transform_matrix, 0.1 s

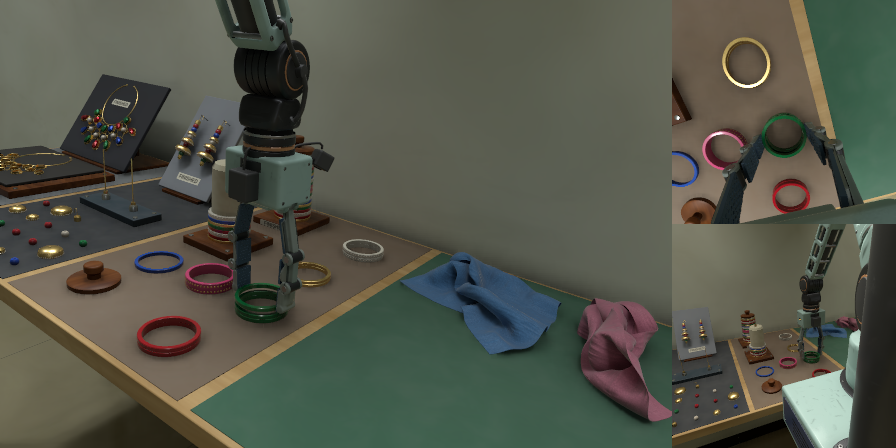R 477 -102 36, 0 -1 -100, -3 -100 1, 71. Base. Camera 14 -524 355, 78 53 -34, 59 -80 9
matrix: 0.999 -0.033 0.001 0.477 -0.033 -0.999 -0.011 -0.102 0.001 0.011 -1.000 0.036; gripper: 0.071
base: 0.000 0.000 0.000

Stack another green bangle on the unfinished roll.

matrix: 0.999 -0.034 0.001 0.484 -0.034 -0.999 -0.011 -0.091 0.001 0.011 -1.000 0.061; gripper: 0.067
